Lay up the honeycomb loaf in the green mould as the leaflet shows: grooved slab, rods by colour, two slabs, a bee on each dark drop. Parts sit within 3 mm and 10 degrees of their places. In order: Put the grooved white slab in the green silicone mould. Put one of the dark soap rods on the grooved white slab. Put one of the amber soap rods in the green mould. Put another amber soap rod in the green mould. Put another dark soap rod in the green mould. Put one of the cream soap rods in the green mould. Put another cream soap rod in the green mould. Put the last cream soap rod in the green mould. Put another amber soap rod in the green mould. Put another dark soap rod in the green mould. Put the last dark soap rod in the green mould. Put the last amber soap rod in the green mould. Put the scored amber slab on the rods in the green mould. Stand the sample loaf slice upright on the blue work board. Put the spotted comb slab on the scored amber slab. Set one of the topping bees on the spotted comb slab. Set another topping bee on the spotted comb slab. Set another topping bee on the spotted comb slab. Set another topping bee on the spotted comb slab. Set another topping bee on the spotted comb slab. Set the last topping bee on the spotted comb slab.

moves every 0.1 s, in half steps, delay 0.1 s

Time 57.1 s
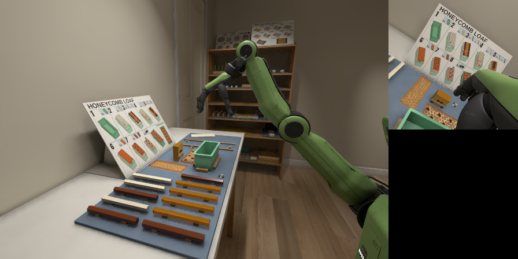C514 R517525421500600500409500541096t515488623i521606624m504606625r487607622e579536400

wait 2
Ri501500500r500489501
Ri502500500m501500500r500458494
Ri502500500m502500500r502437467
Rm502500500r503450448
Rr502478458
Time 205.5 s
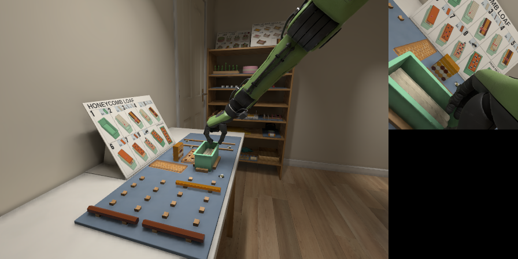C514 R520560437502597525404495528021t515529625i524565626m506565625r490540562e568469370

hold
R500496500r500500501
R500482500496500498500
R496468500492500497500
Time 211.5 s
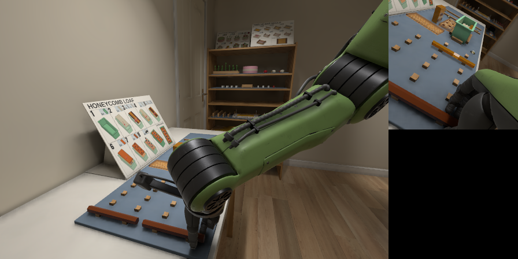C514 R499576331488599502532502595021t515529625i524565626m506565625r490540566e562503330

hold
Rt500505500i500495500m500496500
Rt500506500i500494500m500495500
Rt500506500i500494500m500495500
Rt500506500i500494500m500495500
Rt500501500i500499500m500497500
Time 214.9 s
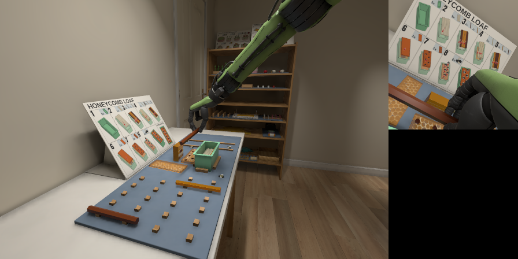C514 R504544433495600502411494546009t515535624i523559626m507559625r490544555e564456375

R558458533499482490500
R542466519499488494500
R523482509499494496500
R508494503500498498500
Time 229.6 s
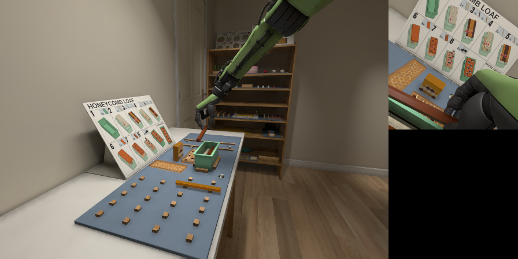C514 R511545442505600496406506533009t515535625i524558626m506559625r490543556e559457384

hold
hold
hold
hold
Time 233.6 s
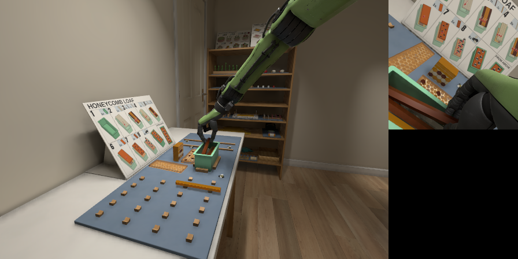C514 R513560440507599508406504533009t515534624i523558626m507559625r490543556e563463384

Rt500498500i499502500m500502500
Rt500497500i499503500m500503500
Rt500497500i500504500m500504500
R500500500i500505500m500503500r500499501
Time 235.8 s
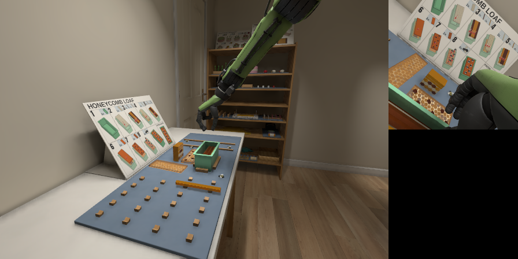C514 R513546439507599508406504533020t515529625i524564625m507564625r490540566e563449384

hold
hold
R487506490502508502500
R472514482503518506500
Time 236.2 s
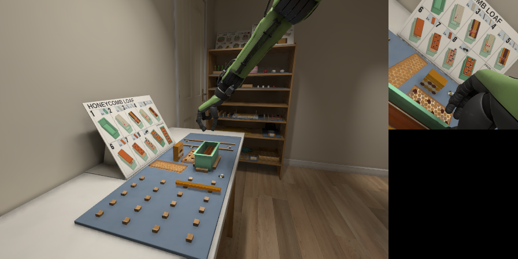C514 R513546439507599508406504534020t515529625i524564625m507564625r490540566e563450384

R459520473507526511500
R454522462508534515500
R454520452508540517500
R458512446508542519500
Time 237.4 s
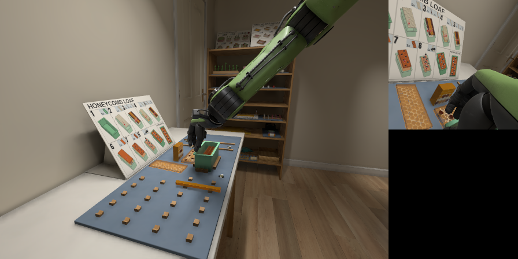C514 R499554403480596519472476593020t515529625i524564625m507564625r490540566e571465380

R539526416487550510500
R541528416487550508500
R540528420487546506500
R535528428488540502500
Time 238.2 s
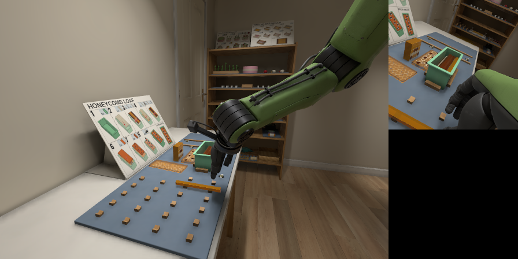C514 R513563374482597515530491595020t515529625i524564625m507564625r490540566e580492363

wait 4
R500500500
hold
hold
R500516502498500500500
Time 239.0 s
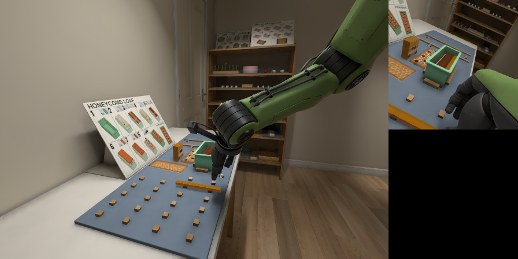C514 R513563374482597515531491595020t515529625i524564625m507564625r490540566e580493362

R500532504494502497500
R498540502494502497500
R498538500494500497500
R500532500494500497500
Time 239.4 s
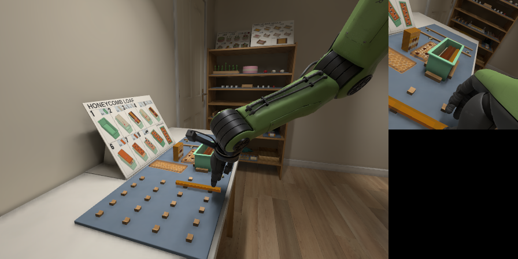C514 R513570375484598512532494595020t515529625i524564625m507564625r490540566e580496359

R500526500
R500520500496500500500
R500514500
R500508500
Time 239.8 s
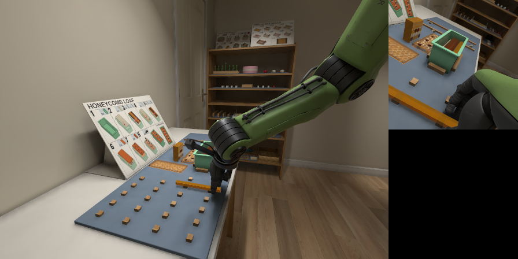C514 R513575375485598509532496595020t515529625i524564625m507564625r490540566e579498356

hold
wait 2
Rt500506500i500495500m500495500
hold
Rt500506500i500495500m500495500
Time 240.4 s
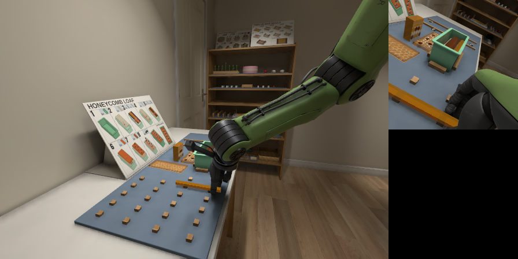C514 R513576375485598509532497595018t515530625i524563625m507563625r490540566e579499356

Rt500501500i500495500m500495500
Rt500503499i500498500m500498500
Rt501509497i499497498m499497498r500500499
Rt501514496i498495498m499495497r500500497
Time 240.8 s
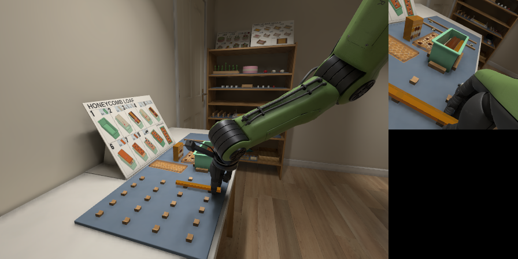C514 R513576375485598509532496595011t515533625i524559626m507559626r490540566e579498356

Rt501515495i499494498
R500490498502500500500m500494497r500500497
R500470498504500500500t501513496r500500497
R491456511507494505500m500493497
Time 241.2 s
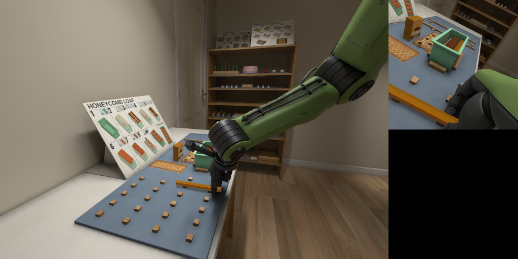C514 R513575374485598509532496595009t515535624i524560626m506559625r490540563e579498356

R472452531509482507500r500500497
R455456551509468509500
R442462563509456509500i498493498r500501497
R436468573509448507500
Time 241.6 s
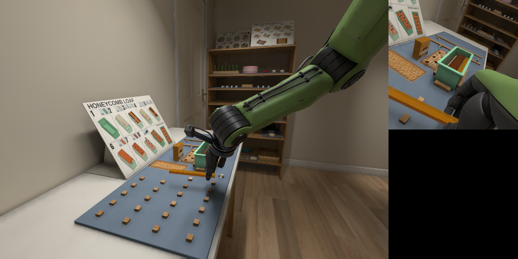C514 R508566380479597513520492598009t515535624i524559626m507559625r490540559e579491364

R436470575507446505500
R442472577508444501500r500501498
R448470580508444499500
R460470582508446497500
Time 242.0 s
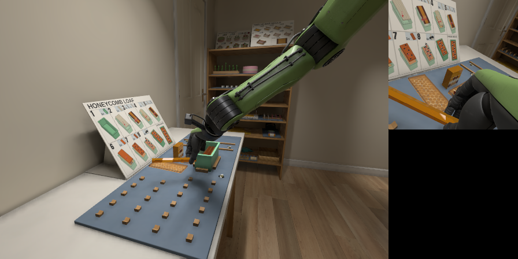C514 R494560396471595508481486597009t515535624i523559626m507559625r490541557e574477374

R471472583507448495500
R487474585505450491500
R503474585505452489500
R518474581504454486500
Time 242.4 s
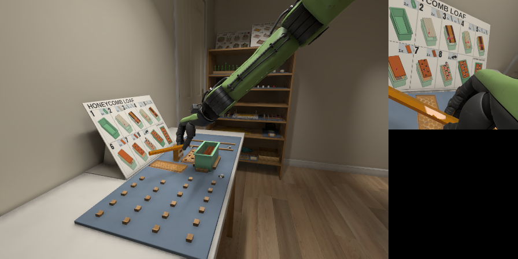C514 R488554413473596502445483582009t515535624i523559626m507559625r490542556e568463381

R533470577502454486500
R545464574502456486500
R556458569502458486500
R563452560503460488500
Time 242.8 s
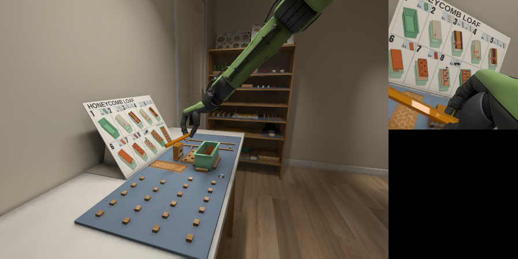C514 R494548430484599497420488559009t515535624i523559626m507559625r490542556e564455383

R564450550503464488500
R558454537501472490500
R545462526501478494500
R528474516500486496500
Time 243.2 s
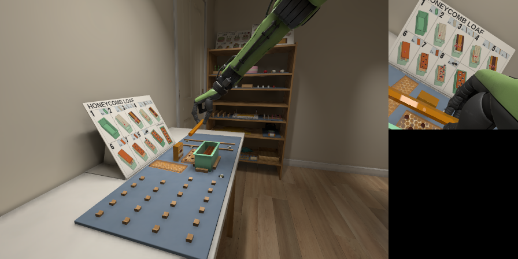C514 R507538441493600497407495536009t515535624i523559626m507559625r490542556e563452384

R513490506
R502498500
hold
hold
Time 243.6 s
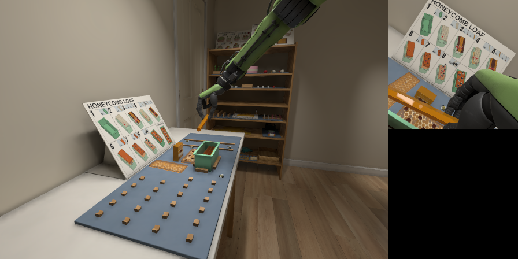C514 R511535444495600497405496530009t515535624i523559626m507559625r490542556e563452384

hold
R500500500
R500510500e498512500
R500526500e498528500
R500540500e500540500
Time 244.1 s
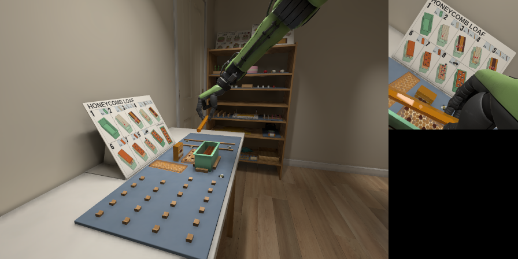C514 R511536444495600497405496530009t515535624i523559626m507559625r490542556e563453384

R500548502e502546500
R500552500e502548500
R500548500e500546500
R500534500e496540501
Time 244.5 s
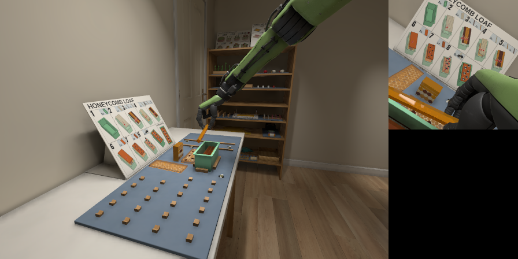C514 R511547444495600497405496530009t515535624i523559626m507559625r490542556e563462384

R498516502e496522501
hold
R500498498
hold
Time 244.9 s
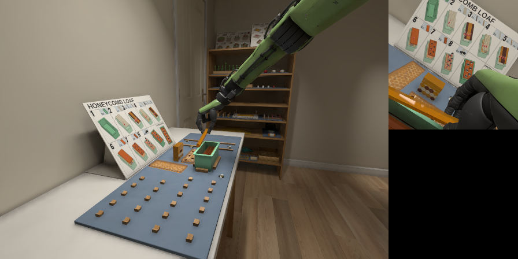C514 R511550444495600496405496530009t515535624i523559626m507559625r490542556e563468384

hold
R501514494502500500500
R501526490504500500500
R501530490506500499500
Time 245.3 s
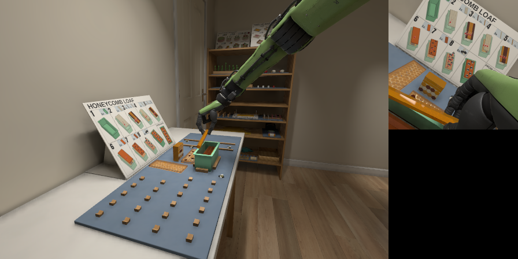C514 R511552443495600497405496530009t515535624i523559626m507559625r490542556e563468384

R501526492508500497500
R499520494508500497500
R499514496
R498506498
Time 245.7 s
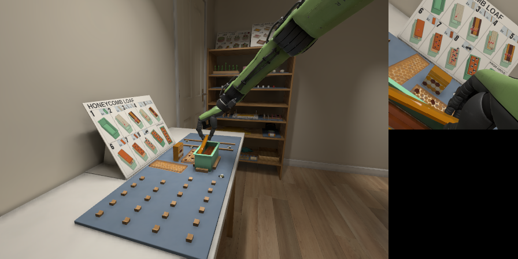C514 R511557442496600503405496530009t515535624i523559626m507559625r490542556e565469383

R498502500502500500500
hold
hold
R498498498
R496500498500502498500
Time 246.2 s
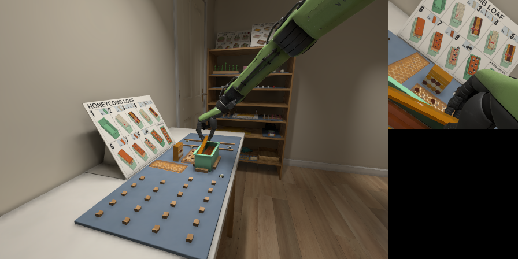C514 R511558442496600504405495530009t515535624i523559626m507559625r490542556e565470383

R496502498
R498504498502500500500
R499506496502498500500
R499508496
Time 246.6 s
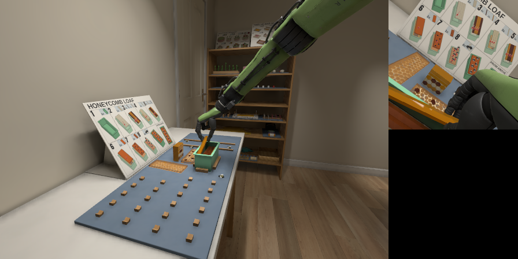C514 R510558442497600505405496530009t515535624i523559626m507559625r490542556e565469383

R499506496502500498500
R499504496
R499500496
hold
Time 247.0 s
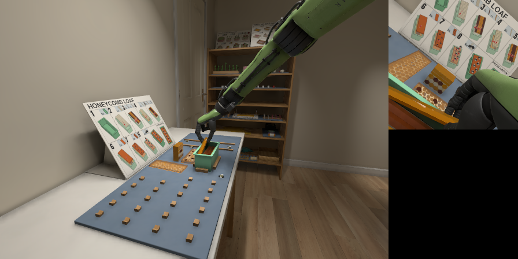C514 R510560441498600506405496530009t515535624i523559626m507559625r490542556e565469383

hold
Rt501509497i499495498m499496498r500501500
Rt500503499i500498499m500499499
Rt500499500i500501500m500501500r500499500
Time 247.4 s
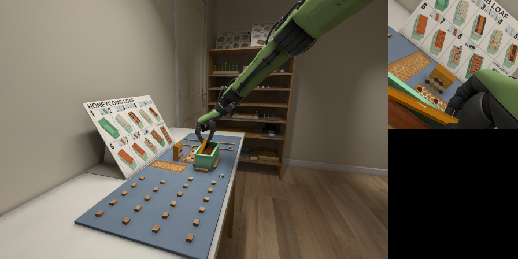C514 R510560441498600506405496530010t515534624i523559626m506559625r490543556e565469383

Rt500498500i500502500m500502500r500499500
Rt500497500i500503500m500503500
Rt500496500i500504500m500504500
Ri500504500m500503500r500500502
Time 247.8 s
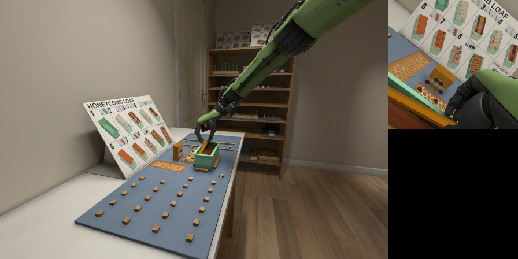C514 R510560441498600506405496530015t515532625i523562626m507562625r490542556e565469383

Ri500502500r500499505
Rr500499507
hold
Rr500499505
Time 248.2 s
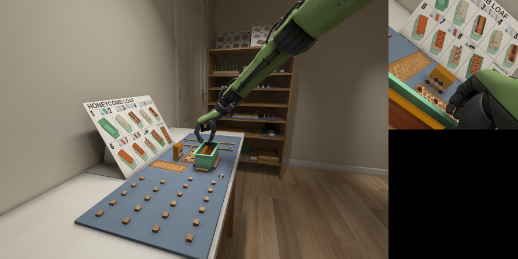C514 R510560441498600506405496530020t515529625i523565626m507564625r490541562e565469383

hold
hold
R500494498
R500482498e500482500
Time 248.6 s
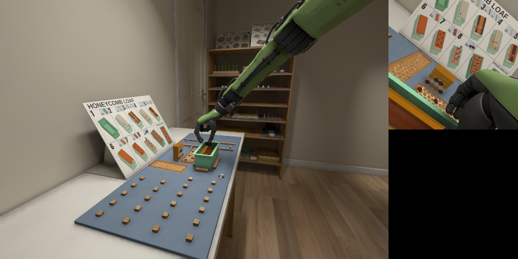C514 R510560441498600506405496530020t515529625i523565626m507564625r490540565e565469383

R500466498e500466500
R500454498e498456500
R500450498r500500501e498452500
R502456498e500458500
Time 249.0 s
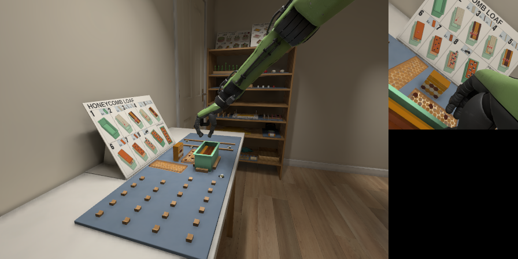C514 R510552441498600506405496530021t515529625i523565626m507564625r490540565e565463383

R502472498e502472500
hold
hold
hold
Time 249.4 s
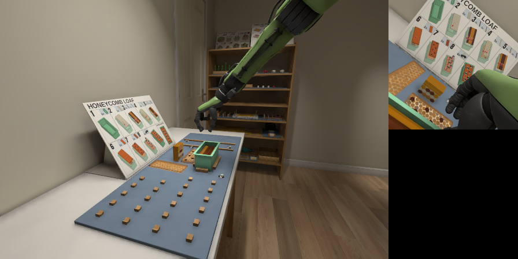C514 R510547440498600506405496530021t515529625i523565626m507564625r490540566e565457383

hold
hold
R489502507505508505500t500494500i500506500m500507500
R476508515511518509500t500485500i500514500m500515500
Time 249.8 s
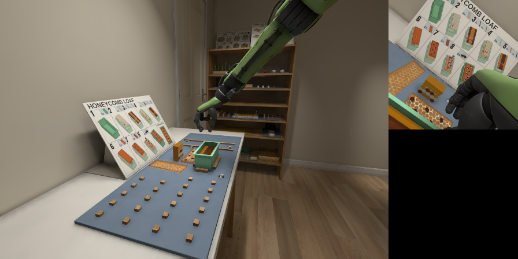C514 R510547441497600506405496530021t515529625i523565626m507565625r490540566e565457383

R465512520515530512500t500481500i500519500m500519500
R461514521516538514500
R459512521518542516500
R462510517518546516500
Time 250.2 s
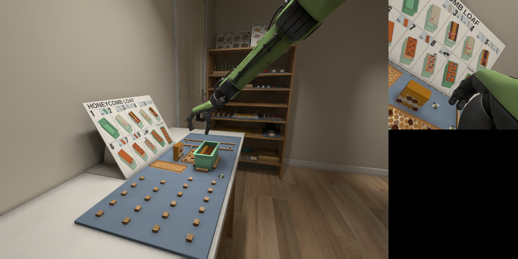C514 R502550445491598518415482550058t515510625i524584626m507584625r490540566e565461382

R466510512518550516500
R471512504514550514500
R476512497511552509500
R481512492507552507500
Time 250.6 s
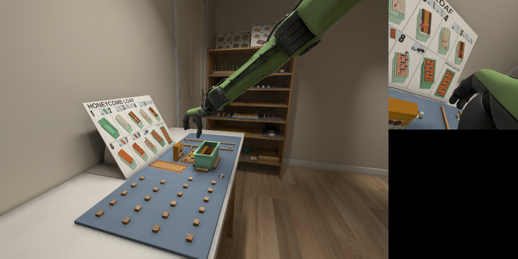C514 R496552448489594533441468574061t515509625i524585626m507585625r490540566e564471379

R486512484503554504500
R489508476500554502500
R492506469496554501500
R495506463492552499500
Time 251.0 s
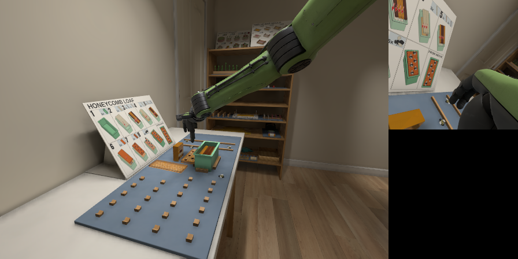C514 R493555443502593536480465592061t515509625i524585626m507585625r490540566e555484370

R494508455488552499500
R490508448486552500500
R486512438482550502500
R483518427480546501500
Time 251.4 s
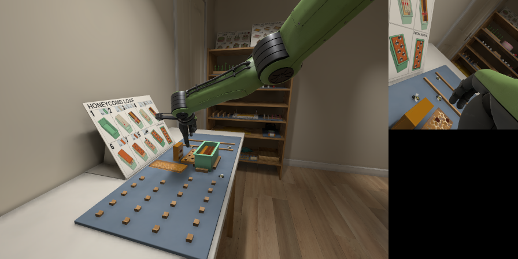C514 R491557431513596523516475596061t515509625i524585626m507585625r490540566e541489362

R475524422477538503500
R471528426479528505500
R473526440483518504500
R481520457487510504500
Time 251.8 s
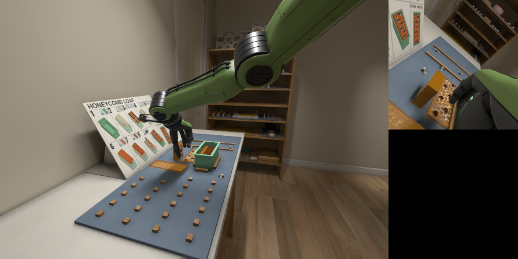C514 R486562417514599507536488593061t515509625i524585626m507585625r490540566e531490356

R489510478
hold
hold
hold
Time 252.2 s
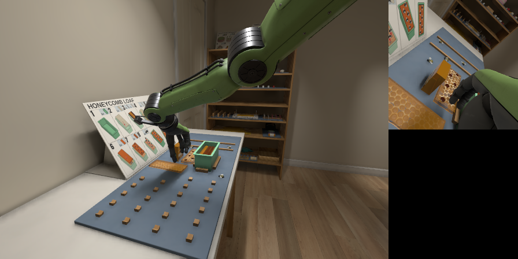C514 R484564412513599502539493592061t515509625i524585626m507585625r490540566e527488352

R501518504501502504500
R501534506501502510500
R503542504499502512500
R502536502498500514500
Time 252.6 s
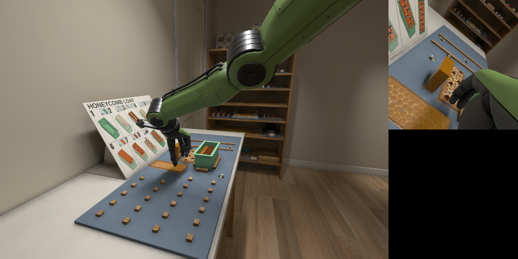C514 R484569413508600502540494591061t515509625i524585626m507585625r490540566e527490352

R502532498499500512500
R502524498499500510500
R500518500499500506500
R500512500501500504500
